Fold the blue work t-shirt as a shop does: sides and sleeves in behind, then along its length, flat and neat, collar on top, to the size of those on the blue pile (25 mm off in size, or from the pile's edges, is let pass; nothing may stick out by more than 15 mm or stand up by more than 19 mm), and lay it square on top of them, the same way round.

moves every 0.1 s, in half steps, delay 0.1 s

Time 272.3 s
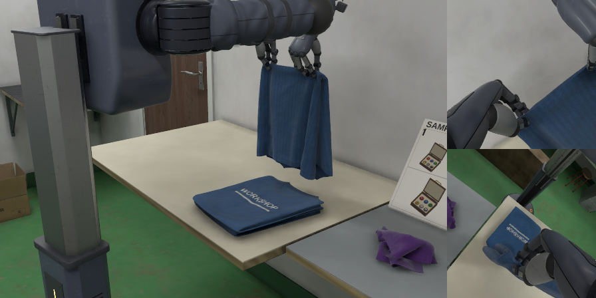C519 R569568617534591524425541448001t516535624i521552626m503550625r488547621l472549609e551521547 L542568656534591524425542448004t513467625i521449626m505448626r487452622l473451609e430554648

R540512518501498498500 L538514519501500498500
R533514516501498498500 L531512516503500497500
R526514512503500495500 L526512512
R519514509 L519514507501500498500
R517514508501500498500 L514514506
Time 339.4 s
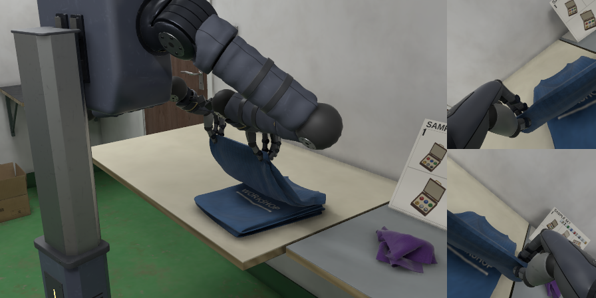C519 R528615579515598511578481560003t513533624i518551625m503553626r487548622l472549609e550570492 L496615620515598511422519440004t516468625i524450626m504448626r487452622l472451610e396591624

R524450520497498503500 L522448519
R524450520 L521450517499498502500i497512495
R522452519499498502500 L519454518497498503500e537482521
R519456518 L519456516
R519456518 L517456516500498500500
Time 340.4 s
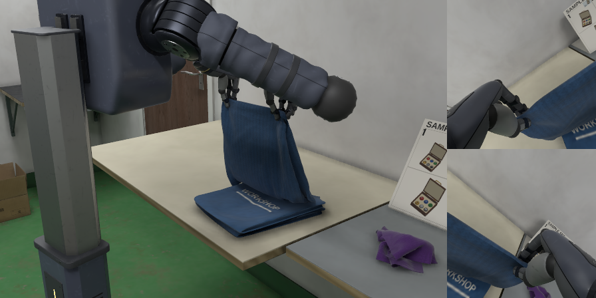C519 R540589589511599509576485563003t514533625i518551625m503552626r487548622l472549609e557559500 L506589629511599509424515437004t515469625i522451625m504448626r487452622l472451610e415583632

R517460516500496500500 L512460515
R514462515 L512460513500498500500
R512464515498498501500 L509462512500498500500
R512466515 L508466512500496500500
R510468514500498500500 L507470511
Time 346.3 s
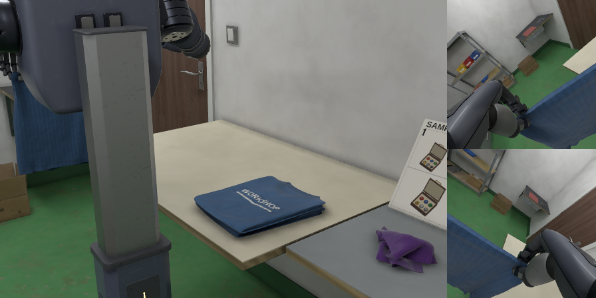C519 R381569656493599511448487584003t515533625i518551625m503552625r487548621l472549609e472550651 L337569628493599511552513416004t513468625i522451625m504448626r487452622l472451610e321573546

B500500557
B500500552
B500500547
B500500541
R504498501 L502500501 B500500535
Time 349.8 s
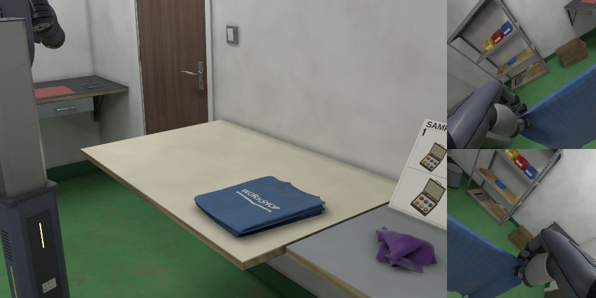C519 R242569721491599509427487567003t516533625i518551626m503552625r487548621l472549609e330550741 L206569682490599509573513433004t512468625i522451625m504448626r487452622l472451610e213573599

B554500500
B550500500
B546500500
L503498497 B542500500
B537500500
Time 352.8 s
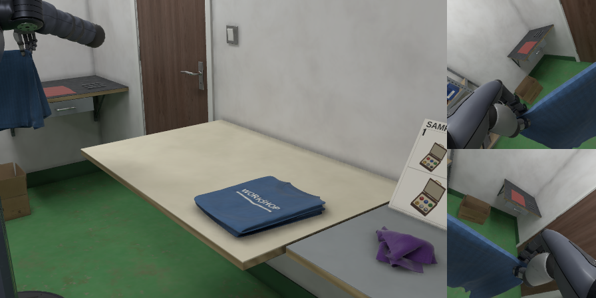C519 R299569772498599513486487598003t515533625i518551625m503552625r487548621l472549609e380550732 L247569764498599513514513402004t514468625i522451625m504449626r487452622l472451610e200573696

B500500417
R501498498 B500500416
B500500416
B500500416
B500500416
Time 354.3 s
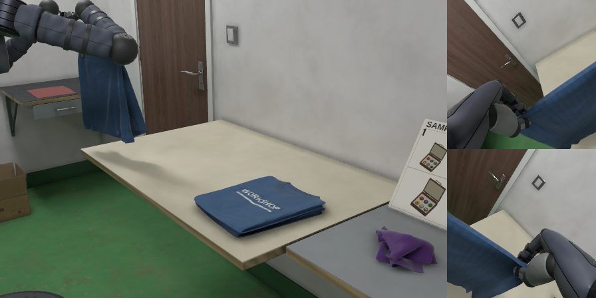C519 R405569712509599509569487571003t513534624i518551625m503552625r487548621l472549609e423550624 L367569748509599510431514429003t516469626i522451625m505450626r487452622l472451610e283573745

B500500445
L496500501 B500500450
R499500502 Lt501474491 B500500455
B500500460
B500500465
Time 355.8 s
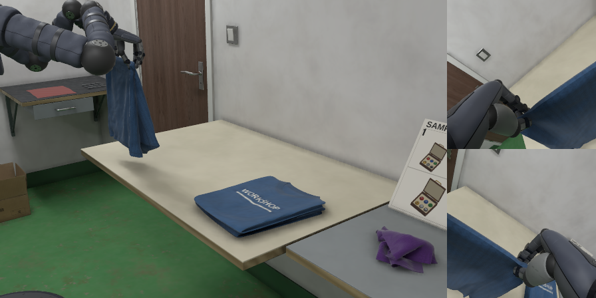C519 R422569678512599506586487550003t513534624i518551625m503552625r487548621l472549609e415550588 L395569724512599507414514450003t517469626i524451625m505449626r487452622l472451610e314573743

hold
hold
hold
hold
hold
hold
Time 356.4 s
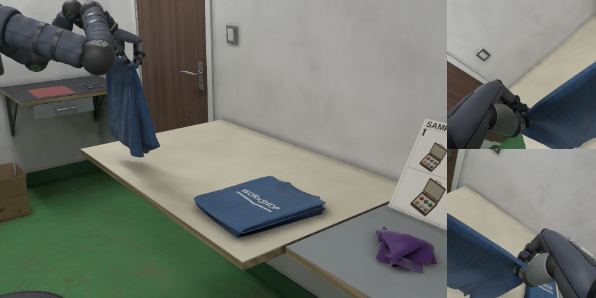C519 R422569678512599506586487550003t513534624i518551625m503552625r487548621l472549609e415550588 L395569724512599507414514450003t517469626i524451625m505449626r487452622l472451610e314573743

hold
hold
hold
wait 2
R484502500 L483502498
R467504501499498502500 L465504499499498502500
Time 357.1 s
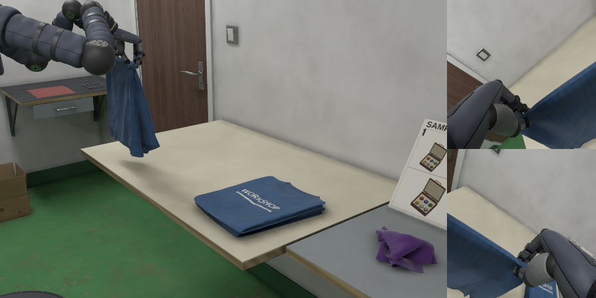C519 R421569678512599506586487550003t513534624i518551625m503552625r487548621l472549609e415550589 L395569724512599507414514450003t517469626i524451625m505449626r487452622l472451610e313573743

R461504502499496502500 L456504499
R461504502 L457504501499496502500
R463506502499498502500 L458508499
R465508501499496502500 L462508498499498502500
R465508499499496502500 L464508497499498502500
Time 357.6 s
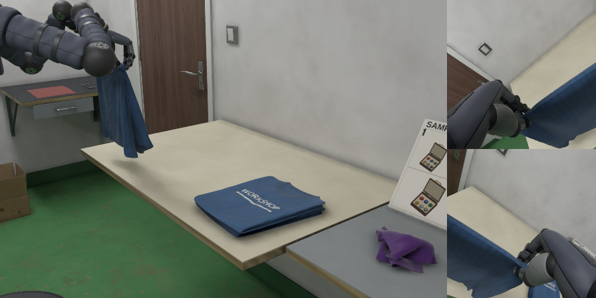C519 R411571679510599506585489552003t513534624i518551625m503552625r487548621l472549609e414553592 L383571723510599506415512448003t517469626i524451625m505449626r487452622l472451610e306576744

R466508499499498502500 L464508495499498502500
R466510499499498502500 L462510496499498502500
R468510496499498502500 L462510496499498502500
R468510496499496502500 L464510495499496502500
R467510494499496502500 L463510494497496505500
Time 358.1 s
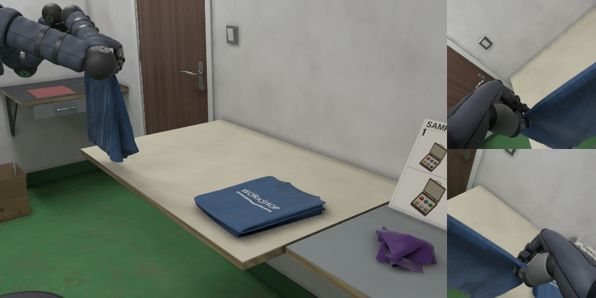C519 R402573678507600505583491554003t513534624i518551625m503552625r487548621l472549609e413555595 L373574722508600505416509446003t517469626i524451625m505449626r487452622l472451610e299579745

R465512493497498503500 L462510490e477502508
R463512494497498503500 L460512490499498502500e471490522
R465514493499496502500e498504509 L461514492499496502500e469482529
R467514494499496502500e503492503 L462514492e471484524
R471514493499498502500e505486505 L466516491499498502500e473490516
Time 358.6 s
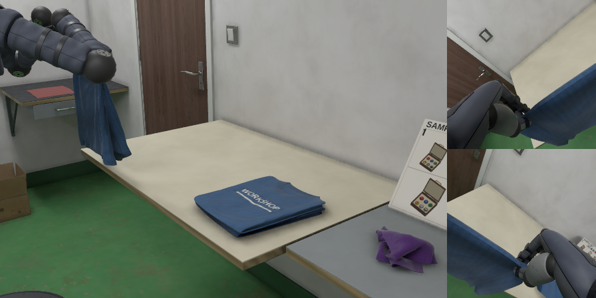C519 R392577677505600503582494557003t513534624i518551625m503552625r487548621l472549609e413557598 L362577720505600504418507443003t517469626i524452625m505450626r487452622l472451610e292577750

R473516493499498502500e502496506 L471518491497498505500e475498509
R480518495499498502500e497506503 L479518493
R487520497499500502500e496510499 L486520495499500502500
R491524498499500502500 L491522498499500502500
R496526499 L494526500499500502500
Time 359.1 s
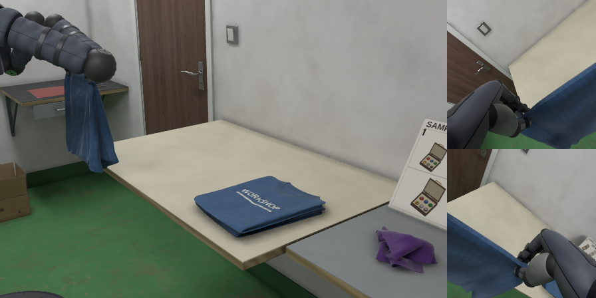C519 R387582675503600502581496558003t513534624i518551625m503552625r487548621l472549609e412558598 L356582718503600502419504442003t517469626i524452625m505450626r487452622l472451610e285578751

R498530501499500502500 L496530501
R498532501 L498532501498500501500
R498536499 L498536499
R498538499498500501500 L498540501499500502500
R498542499 L498542501
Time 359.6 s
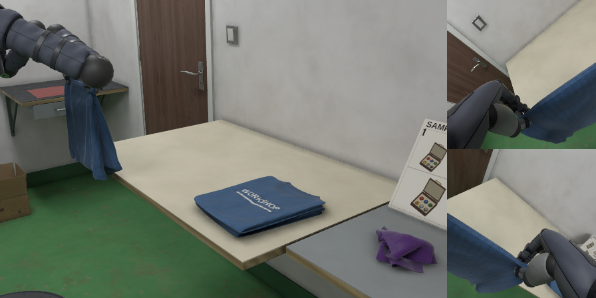C519 R386592675501600501581498558003t513534624i518551625m503552625r487548621l472549609e410562595 L355592718501600501419502442003t517469626i524452625m505450626r487452622l472451610e278580749

R498546501 L498544501
R500548500501500502500 L498548499
R500548500e492512488 L498550499
R499552498e493512489 L498552501498500501500
R498550499498500501500e491514490 L500548500e481502497
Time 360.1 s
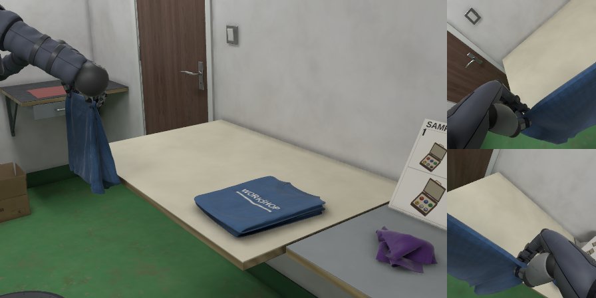C519 R385605675501600500581499558003t513534624i518551625m503552625r487548621l472549609e407567592 L355605718501600500419501442003t517469626i524452625m505450626r487452622l472451610e270583747

R500530500 L500530500
R500508500
hold
hold
hold
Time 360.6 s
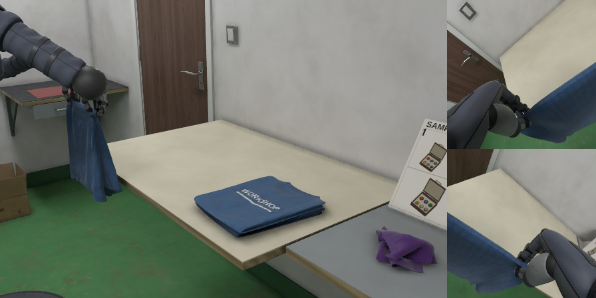C519 R385610675500600500581500558003t513534624i518551625m503552625r487548621l472549609e406568591 L355611718500600500419500442003t517469626i524452625m505450626r487452622l472451610e269583747

hold
R501500502
B504500500
B516500500
L501500502 B530500501
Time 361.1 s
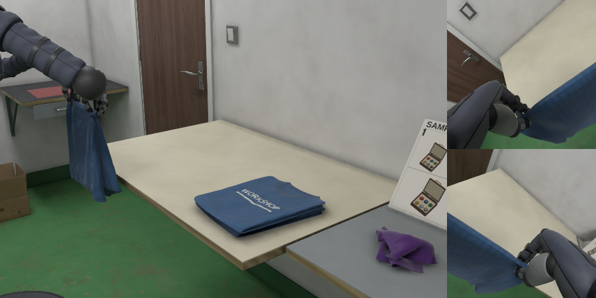C519 R386610676501600500581500558003t513534624i518551625m503552625r487548621l472549609e409568593 L355610718501600500419501442003t517469626i524452625m505450626r487452622l472451610e271583749

B543500502
R510504508 B552500503
B557500503
L502500501501500502500 B557500503
B552500503
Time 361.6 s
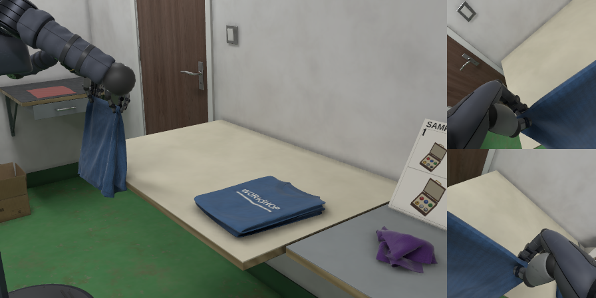C519 R408611692500600499581500559003t513534624i518551625m503552625r487548621l472549609e432568610 L377611735500600500419500441003t517469626i524452625m505450626r487452622l472451610e293583765

B542500503
B530500502
B516500501
hold
R492496494
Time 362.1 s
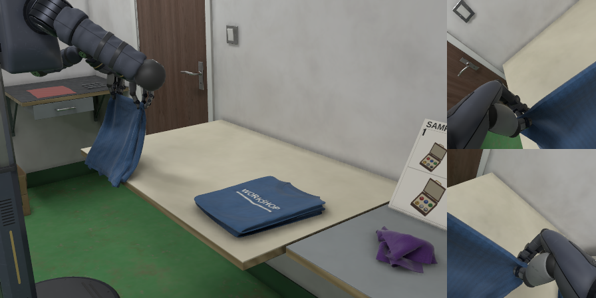C519 R422611704500600499580501560003t513534624i518551625m503552625r487548621l472549609e444568619 L391611746499600500419499441003t517469626i524452625m505450626r487452622l472451610e304583773

R495496495502500499500
hold
R505502503
hold
hold
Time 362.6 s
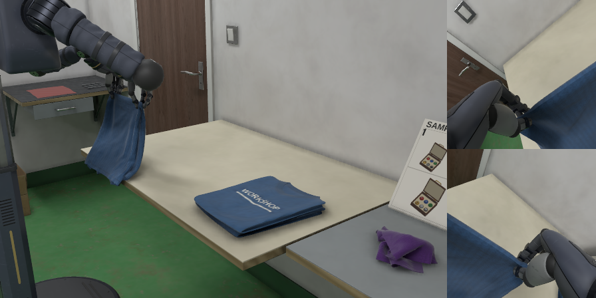C519 R422610703500600500580500560003t513534624i518551625m503552625r487548621l472549609e444568618 L390610745500600500419500441003t517469626i524452625m505450626r487452622l472451610e304583773

hold
hold
hold
hold
R515508508 L515508508
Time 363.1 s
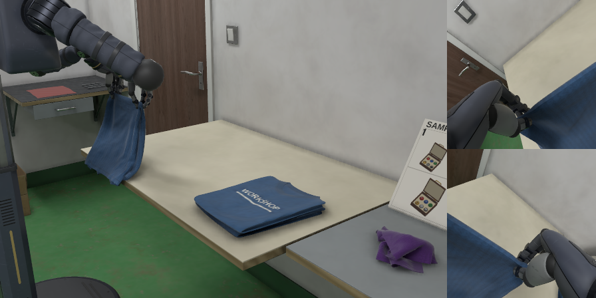C519 R421610703500600500580500560003t513534624i518551625m503552625r487548621l472549609e444568618 L390610745500600500419500441003t517469626i524452625m505450626r487452622l472451610e304583773

R525516514 L527516515
R529518517500502500500 L532518518500502500500
R532518518 L532518518
R530520519 L532520518
R529520517 L530522519
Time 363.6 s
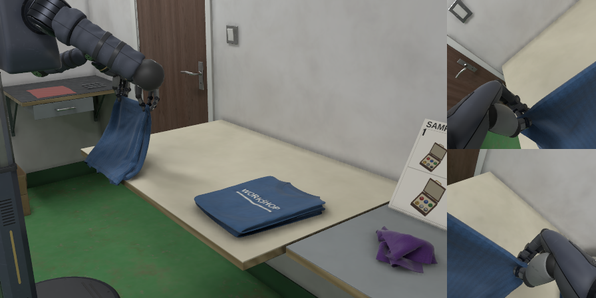C519 R428615707500600500581500559003t513534624i518551625m503552625r487548621l472549609e444568619 L397615749499600500419500441003t517469626i524452625m505450626r487452622l472451610e308584772

R528522517 L528522519
R528524517500502500500 L530522519
R528524517e503498510 L530524519
R528524519 L528524519
R528526519 L526526520
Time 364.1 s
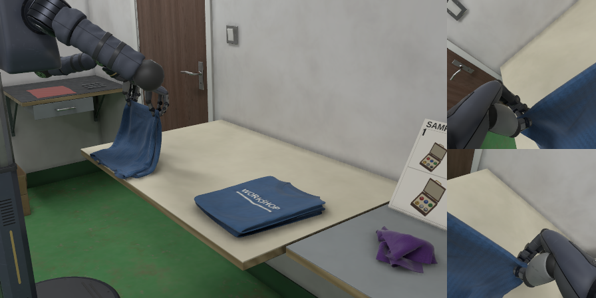C519 R436622712500600500581500558003t513534624i518551625m503552625r487548621l472549609e444568621 L406622754499600500419500441003t517469626i524452625m505450626r487452622l472451610e312584771

R528526519 L526526520
R528528519 L526528520
R526530520 L528530519e516498500
R528532519 L528532519
R528532519 L526532520
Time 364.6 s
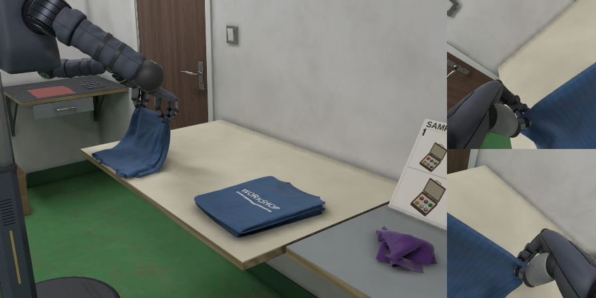C519 R444630717500600499581500558003t513534624i518551625m503552625r487548621l472549609e443570625 L414630760500600500419500441003t517469626i524452625m505450626r487452622l472451610e317585770

R526532518 L526534518
R525532516 L526532518
R523532516 L524532518
R523532516 L524530518
R523530516e497502519 L523530516
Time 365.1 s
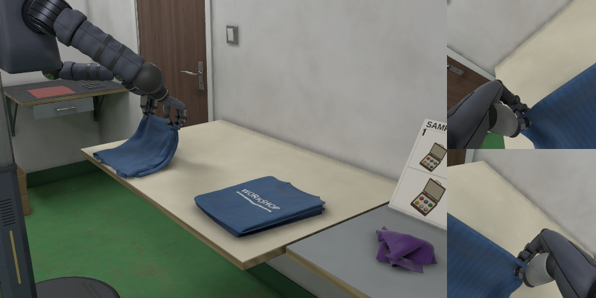C519 R451639722500600500581500558003t513534624i518551625m503552625r487548621l472549609e441572630 L421639765499600500419500441003t517469626i524452625m505450626r487452622l472451610e322586768

R523530516 L521530517
R523530516502500499500 L521530515501502498500
R521532515 L521530515
R520530513501500498500 L521530515501500498500
R520530513 L521530515
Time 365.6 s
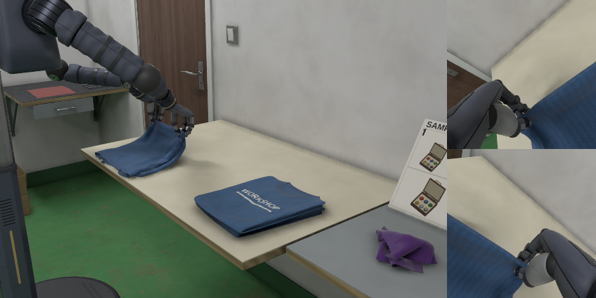C519 R458648727500600500581500558003t513534624i518551625m503552625r487548621l472549609e439574636 L427648770500600501418501442003t517469626i524452625m505450626r487452622l472451610e328587765

R518528514501500498500 L518530514501500498500
R518528512503500497500 L518528512501500498500
R516526512 L515526510501500498500
R515524510501500498500 L513524511501500498500
R513524511501500498500 L513524511501500498500
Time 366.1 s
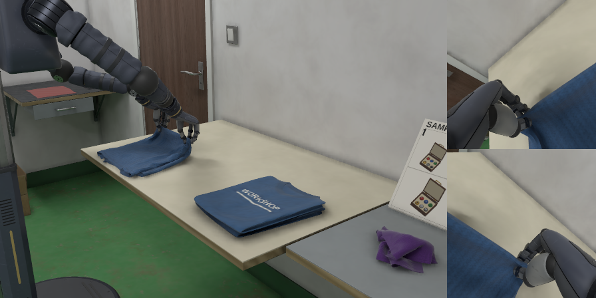C519 R463656731502600502581497558003t513534624i518551625m503552625r487548621l472549609e435577641 L432656773502600502419503442003t517469626i524452625m505450626r487452622l472451610e333588762

R513524509501500498500 L513522511503500497500
R513522509501500498500 L513522509
R512522507501500498500 L512522507501500498500
R510520508503500497500 L510520508501500498500
R510518506 L510518508501500498500
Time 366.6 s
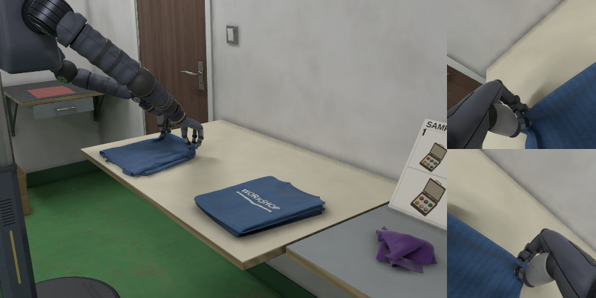C519 R466662733504600503581495559003t513534624i518551625m503552625r487548621l472549609e432579646 L436662776504600503419505442003t517469626i524451625m505450626r487452622l472451610e338588758

R508516506501500498500 L508518506
R508516506 L508516506501500498500
R507514504 L508514506
R507512504 L505514505
R507512504 L505512505
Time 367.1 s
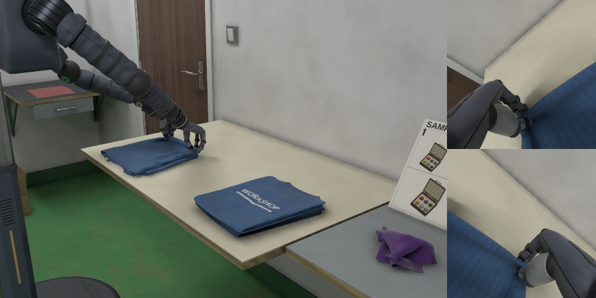C519 R468666735505600504581493559003t513534624i518551625m503552625r487548621l472549609e429580651 L438666778506600504419507442003t517469626i524451625m505449627r487452622l472451610e342588756

R505510503 L504510505
R504508501
L501508502
hold
hold
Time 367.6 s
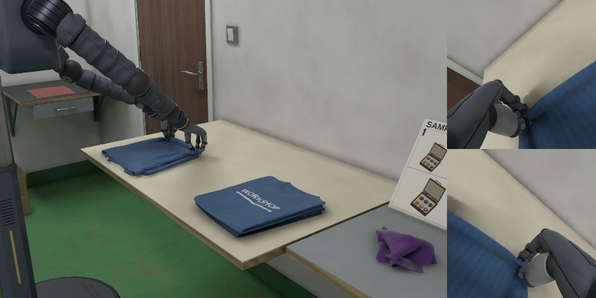C519 R469667735505600504581493558003t513534624i518551626m503552626r487548622l472549609e428580653 L439667778506600504419507442004t517469626i524451625m505449627r487452622l472451610e344587755

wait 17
R502504499t503518494i502489496m501496498r500502500l500503501 L498506501t500478493i496508497m500504497r500498500l499498500
Rt502506497i502501499m501505499r500511501l499512502 L498504501t499491496i497497500m499493499r500493500l498489501
R502502501t502493500i502513501m501510500r500521502l499519501 L501504502t498504498i498483501m499485499r499483501l498481501
Rt501489500i501518500m501515500r500515500l500520500 L501502502t499508499i499480500m500483499r500483500l501479500
R502498501t501487501i501517499m500514499r501508499l501512499 Lt499510500i499481498m500485499r501488500
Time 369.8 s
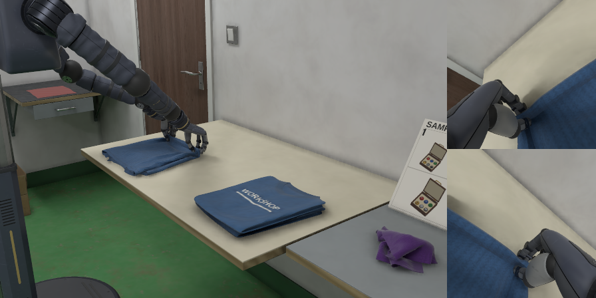C519 R469668735505600504581493558011t515533623i520558626m504560625r487562623l471562610e428580652 L439667778506600504419507442013t516469624i521442627m504440626r486442622l470438611e343587755

Rt500489501i500510499m500509500r501506498l501507499e505494503 L500498500t499509500i499488498m500492500r501491499l502494499
R500496500t500492501i500503500 L500496500t499507500i500497499m500497500l501498499
R500496500t500494500r500504500 L500496500i500501500r500496500
R500492500t500497500i500499500 L500490500m500501500
R500484500m500499500 L500484500e495494514
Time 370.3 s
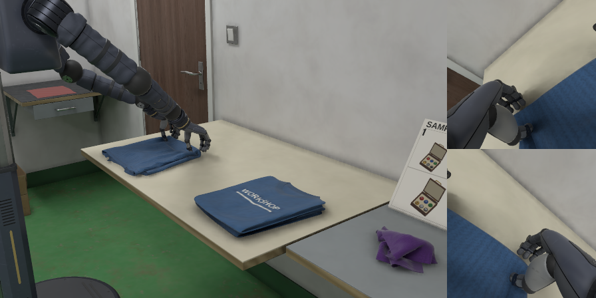C519 R470667736505600504581493558037t515519624i521571626m504571626r488571621l472573609e429578652 L439666778506600504419507442036t515480624i521429625m504429625r487429621l473428609e343587756

R500476500t500502500 L500476500t500498500e492494517
R499470498t500504500 L500470500t500497500e488496516
R498466499t500504500 L499466498
R499464498t500503500 L498466501t500498500
R498468501 L499468498
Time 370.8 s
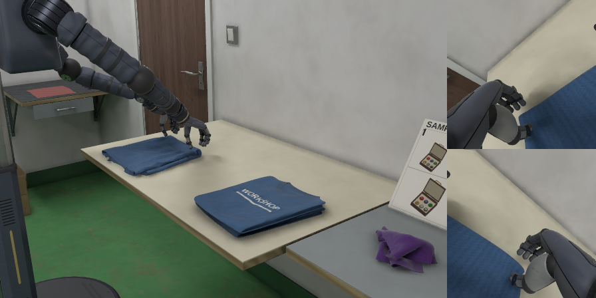C519 R469659736505600504581493558033t515522624i521570625m504570626r488571622l472573609e434576647 L439659778506600504419507442033t515478624i521429625m504430625r487429622l473427609e340586760

R498474499 L498474499
R492480494 L492480494
R486484487501502498500 L485484490
R476486480 L473486485502498499500
R465486470501500498500e510500460 L463486477501498498500
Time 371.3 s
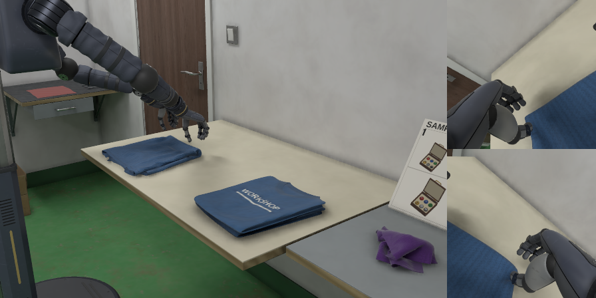C519 R467653734507600505581492558032t515523624i521570625m504570626r488571622l472573609e436576641 L437653777506600505419508442033t515477624i521429625m504430625r487429622l473427609e334586762

R457486464e510502454 L453486471501500498500
R451488457e505506449 L445488467
R446490453501500498500e500508448 L441490464502500499500
R443492451e498508449 L438490463501500498500
R441494452e495510452 L438494461
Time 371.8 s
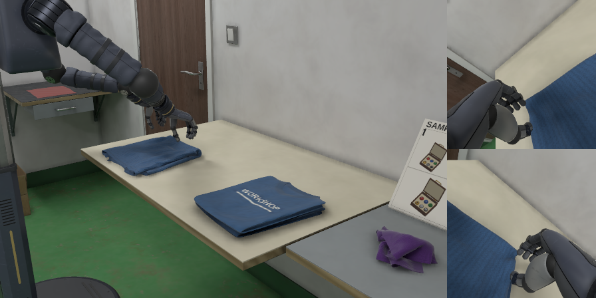C519 R454649722509599506581489558032t515523624i521570625m504570626r488571622l472573609e437577627 L422649768508599506419510442033t515477624i521429625m504430625r487429622l473427609e318590764

R444494453502500499500e492508455 L438494461
R446496455501500498500e491508459 L440496462502500499500
R449498456e490508463 L445498465
R452502459499500498500e489508468 L450500468
R455504465501500498500e488508472 L453502471501500498500
